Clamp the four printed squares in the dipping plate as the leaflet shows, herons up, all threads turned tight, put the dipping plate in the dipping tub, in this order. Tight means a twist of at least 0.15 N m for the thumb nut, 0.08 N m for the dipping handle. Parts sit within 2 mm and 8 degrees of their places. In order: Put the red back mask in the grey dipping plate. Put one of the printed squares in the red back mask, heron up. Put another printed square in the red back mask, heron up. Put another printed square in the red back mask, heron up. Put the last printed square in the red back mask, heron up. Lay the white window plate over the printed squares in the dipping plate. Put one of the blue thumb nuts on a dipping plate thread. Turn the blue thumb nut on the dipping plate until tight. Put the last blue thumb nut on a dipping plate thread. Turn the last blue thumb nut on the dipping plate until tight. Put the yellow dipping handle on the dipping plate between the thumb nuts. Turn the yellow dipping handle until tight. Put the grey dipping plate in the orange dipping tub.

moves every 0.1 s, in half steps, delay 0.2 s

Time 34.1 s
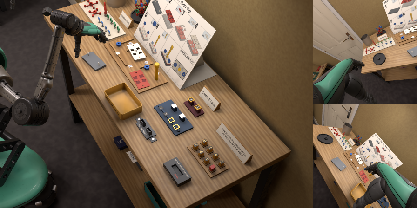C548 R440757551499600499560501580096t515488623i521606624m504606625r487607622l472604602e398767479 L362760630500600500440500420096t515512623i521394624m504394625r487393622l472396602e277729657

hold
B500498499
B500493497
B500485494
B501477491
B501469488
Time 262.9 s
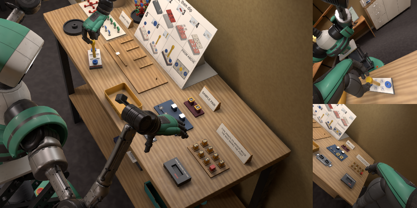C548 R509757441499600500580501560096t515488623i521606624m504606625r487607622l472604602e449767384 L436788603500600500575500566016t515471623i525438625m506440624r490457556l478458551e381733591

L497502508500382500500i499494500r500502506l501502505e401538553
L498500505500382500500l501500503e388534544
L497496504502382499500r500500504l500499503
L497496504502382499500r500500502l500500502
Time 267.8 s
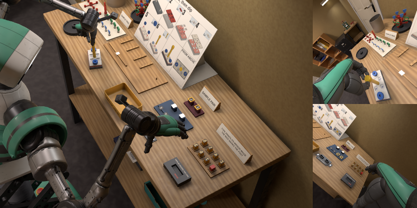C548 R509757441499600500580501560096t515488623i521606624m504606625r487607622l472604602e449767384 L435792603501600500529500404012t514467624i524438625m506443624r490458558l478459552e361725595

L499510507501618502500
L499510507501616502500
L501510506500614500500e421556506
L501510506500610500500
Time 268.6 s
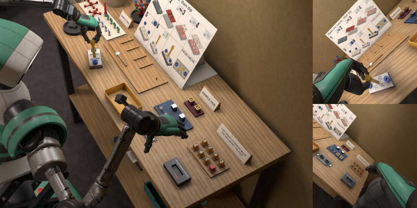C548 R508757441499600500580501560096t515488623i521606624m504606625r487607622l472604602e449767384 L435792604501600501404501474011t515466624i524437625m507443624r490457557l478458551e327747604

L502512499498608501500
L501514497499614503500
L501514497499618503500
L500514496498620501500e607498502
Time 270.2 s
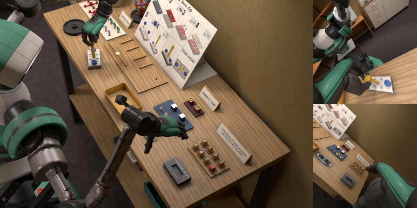C548 R509758441499600500580501560096t515488623i521606624m504606625r487607622l472604602e449768384 L436792602501600500579499562011t515467624i524438625m506443624r489457556l478458551e379738595

L499504503501500502500t504485495i498510497m500503499
L499494503t501494499i499504499m500501500e505486491
L499480503t500501500i500499500m500499500e507470481
L498470501500492500500t500501500e505468482
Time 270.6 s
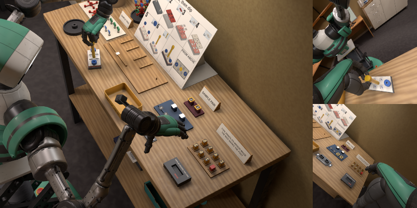C548 R509757441499600500580501560096t515488623i521606624m504606625r487607622l472604602e449767384 L436792602501600500579499561011t515467624i524437625m506443624r489457556l478458551e380738594

L497476499502456499500t500502500i500499500m500498500e481498511
L496490502502414499500t500504500i500497500m500495500r500501501l500501501e450532544
L497502508500390500500t500509500i500491500m500488500r500500503e424544554
L498502510499386498500t500509500i500493500m500489500r500501504l500501504e409538550
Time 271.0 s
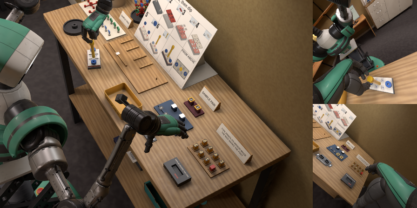C548 R509757441499600500580501560096t515488623i521606624m504606625r487607622l472604602e449767384 L436787602501600501571499570014t515468624i524436625m506441624r489457556l478458551e379734593

L498500505499386498500r501503505l501501504e399532543
L497498504499386498500m500497501r500502506l501501506
L497498504501384497500
L497496504501384497500t501500500r500500502l501500504
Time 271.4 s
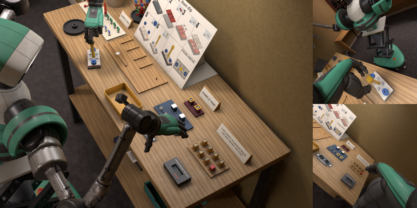C548 R509757442499600500580501560096t515488623i521606624m504606625r487607622l472604602e449767384 L436788604500600501502499600034t514477624i524428625m506429625r490459560l478460554e362742603

L497498504501384497500r500500502e391500499
L496498502501386497500
L496498502501394497500
L496498500501400497500e440496486
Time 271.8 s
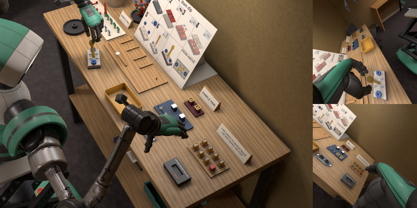C548 R509757441499600500580501560096t515488623i521606624m504606625r487607622l472604602e449767384 L435787605500600501429499570035t515478624i524428625m506428625r490460565l479461559e340743605

L497498499501404497500e460502490
L497498499501406497500e477514498
L497498499499404498500e500518504
L497498499500398500500
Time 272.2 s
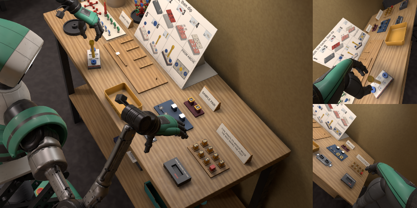C548 R509757441499600500580501560096t515488623i521606624m504606625r487607622l472604602e449767384 L434787605500600500400500505035t515478624i524428625m506428626r490460566l479461560e327743603

L499500498502392499500
L500498496502388499500
L500498496502386499500
L500498496500386500500e601440483
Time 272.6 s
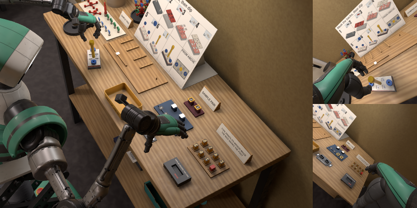C548 R508757441499600500580501560096t515488623i521606624m504606625r487607622l472604602e449767384 L433787604501600500421500439035t515478624i524428625m506428626r490460566l479461560e329743603

L500500496501386502500
L500500496501386502500e611450467
L502500495499386503500
L500500496499384503500e597480467
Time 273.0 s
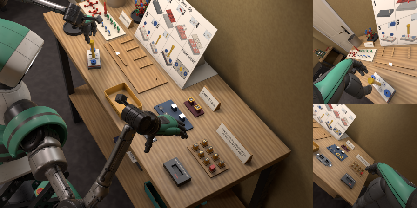C548 R509757441499600500580501560096t515488623i521606624m504606625r487607622l472604602e449767384 L433787604502600500498500400035t515478624i524428625m506428626r490460566l479461560e353730599

L499502494499384503500e591492468
L502500495501386502500e580492464
L503500496501398502500e566488462
L504500498500436500500
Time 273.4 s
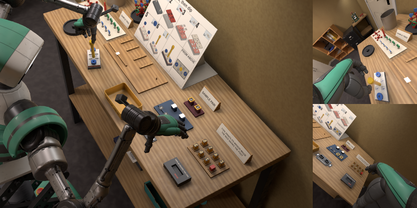C548 R509757441499600500580501560096t515488623i521606624m504606625r487607622l472604602e449767384 L433787603501600500564499424035t515478624i524428625m506428626r490460566l479461560e367727595

hold
hold
L498498501500500500500
hold
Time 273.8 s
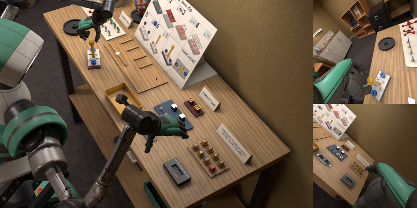C548 R509757441499600500580501560096t515488623i521606624m504606625r487607622l472604602e449767384 L434787602501600500593499463035t515478624i524428625m506428626r490460566l479461560e376726590

L500502500t500497500i500504500m500504500
L498508501t500492500i500509500m500509500e501498497
L499514503499500503500t500489500i500512500m500511500
L498518501t500497499i499502499m500502499
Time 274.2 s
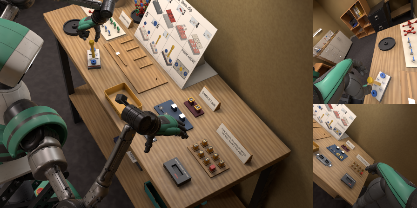C548 R509757441499600500580501560096t515488623i521606624m504606625r487607622l472604602e449767384 L434787602501600500593500463033t515477624i524429625m506429626r490460566l479461560e376726590

L500520500t501488497i499506498m500506497r500500498l500500498
Lt500498500i500503500m500503500r500501500l500501500
Lt500497500i500503500m500503500r500500499l500500499
Lt501496499i499505499r500500499l500500499
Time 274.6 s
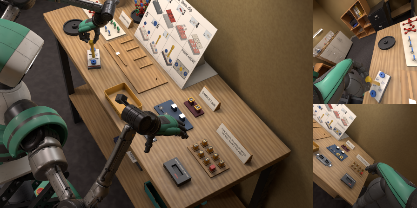C548 R509757441499600500580501560096t515488623i521606624m504606625r487607622l472604602e449767384 L434791603500600500593500463016t515468623i523437625m506438624r490460566l479460559e377727590

Lt501492498i499507498m500504499r500499498l500500498
Lt501491498r500500497l501500497
L500506500t501490497i499507498
L500510500t501488497i498508498m499504498r500499498l500499498
L498514501500512500500r500499498
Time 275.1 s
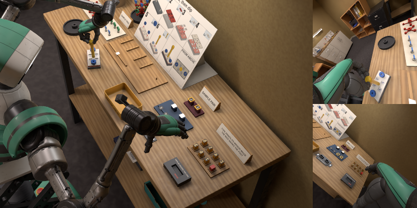C548 R509757441499600500580501560096t515488623i521606624m504606625r487607622l472604602e449767384 L434791603500600500593500463013t515468624i524439625m507442625r490459563l479461557e377727590

L499514503497552499500t502487496i498509497l500499499
L497514504497592499500t502485496i498510497e451484514
L495512504498614501500e431480517
L495512504498620501500t503483495i498511497m500505499r500499498l500500499e416490524
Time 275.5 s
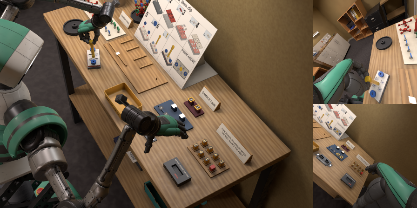C548 R509757441499600500580501560096t515488623i521606624m504606625r487607622l472604602e449767384 L434791603500600500587500450013t515468624i524438625m506442624r490459560l478460555e375726590

L498512505498620501500t503482494i498511496m500505498e405524543
L498512505498620501500t503481493i498512496l500500498e393558555
L499512507498620501500t503480493m500506498r500500499
L499512507498620501500t503479492i498513495m500506497l501499499e387578538
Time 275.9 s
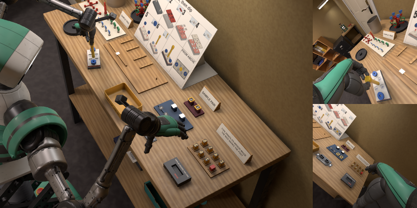C548 R509757441499600500580501560096t515488623i521606624m504606625r487607622l472604602e449767384 L434791603500600500524500403012t515468624i523439625m506443624r490458559l478459554e358725596

L501512506498620501500t503477492r500499499e393580526
L502512508498618501500e408574515
L502512508500612500500t503475490i498514495m500507497r500499498l500500499e429558505
L501514506500608500500e456542501
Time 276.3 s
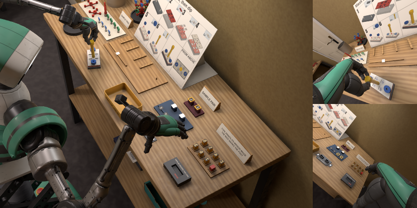C548 R508757441499600500580501560096t515488623i521606624m504606625r487607622l472604602e449767384 L434792604500600499443499418012t515468624i523439625m506443624r490458558l479459552e337739604

L503514505498606501500
L503514505498604501500
L504514505498606501500t503477491e524530513
Re500502500 L504514505498610501500e547530515
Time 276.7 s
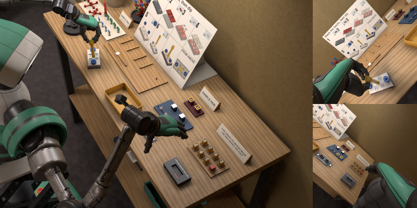C548 R508757441499600500580501560096t515488623i521606624m504606625r487607622l472604602e449767384 L434791604499600500402499480012t515468623i524439625m506443624r490457556l478459551e327748604

L505516502496614502500t502478492m500506498l500499499
L505516502496618502500
L504516500496620502500
L504516498496620502500t502479492m500505498e614502497
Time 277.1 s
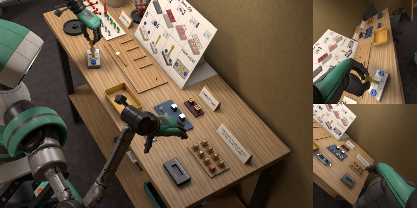C548 R508757441499600500580501560096t515488623i521606624m504606625r487607622l472604602e449767384 L435791604500600501415499553012t516467623i524439625m506443624r490457556l478458551e335752607

L504516498496620502500e617496486
L504516498498620501500i498512496m500507496e613494477
L503514496498612501500e600494473
L503514496499598503500e582496472
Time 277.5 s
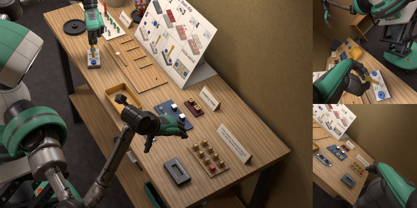C548 R508757441499600500580501560096t515488623i521606624m504606625r487607622l472604602e449767384 L436791604500600500482500598012t516467623i524439625m506443624r490457556l478458551e357752607

L503514496499586503500e566466467
L501514497498568501500t502478492i497514496m499509496e548446466
L502512499500538500500t502476491i497514495e526458476
hold
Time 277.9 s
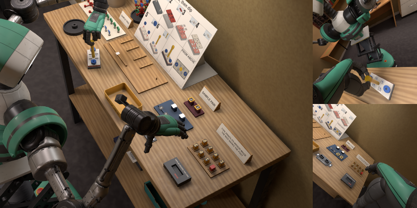C548 R508757441499600500580501560096t515488623i521606624m504606625r487607622l472604602e449767384 L436791603500600500550500586012t516467623i525438625m506443623r490457556l478458551e374748601

hold
L501504502t501481493i497512496m500505497
Re502500499 L501492502t500492498i499505499m500502499e503486492
L503482501t500501500i500501500m500500499e506468484
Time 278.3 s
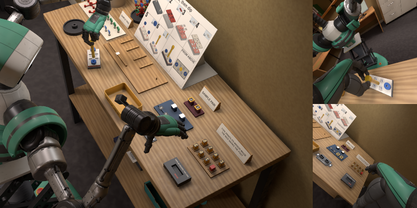C548 R508757441499600500580501560096t515488623i521606624m504606625r487607622l472604602e448767383 L436791603500600500564500577011t516467623i525438625m505444623r490457556l478458551e377743598

L502472499500494500500t500501500i500499500m500499500e505470487
L498478501500458500500t500502500m500498500e480494509
L495490504502416499500t500505500i500495500m500492501r500501502l500501501e443514534
L495502509500392500500t499510501i500491500m500487502r500500504l501503503e417526544
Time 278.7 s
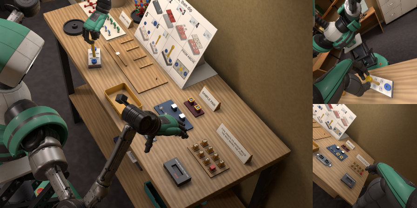C548 R509757441499600500580501560096t515488623i521606624m504606625r487607622l472604602e449767384 L436789603500600500563500578012t516468623i525437626m505444623r490457556l478458551e378738596

L497500508500386500500i499493500m501488502r500501504l500502504e401528543
L498500505502386499500r500503504l500500505
L499498503502386499500r500502504l500501505
L496496502502386499500m500499500r500502503l501501504
